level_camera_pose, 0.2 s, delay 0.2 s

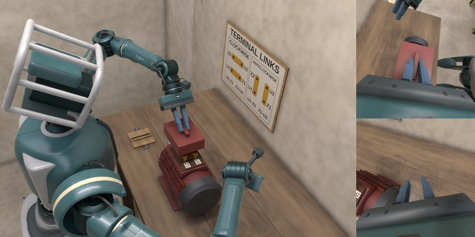R 225 869 715, 32 79 52, 86 -1 -51, 29. L 21 788 881, 27 75 -60, -91 0 -41, 14. Base. Camera 1074, 0 65 76, 100 0 0
R556717429532579552586499449029 L505697470527575440409500459014 B500500500

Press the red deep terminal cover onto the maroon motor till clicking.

L508702462527575439408500460000
